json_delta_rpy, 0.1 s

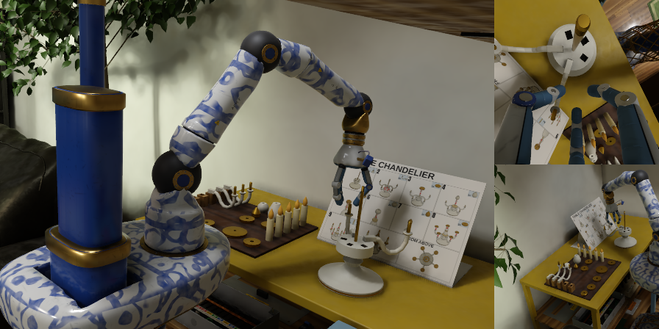R 470 -218 201, -14 -7 -99, -42 91 -1, 39, tips 0 -28 146, 24 14 147, -24 14 146. Base. Camera -631 -772 582, 75 62 -25, 65 -76 7

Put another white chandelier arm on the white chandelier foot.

{"arm": {"position": {"x": 3.7, "y": 22.0, "z": 0.0}, "rotation": {"roll": -0.1, "pitch": 0.4, "yaw": -4.1}, "grip": 0.29}}
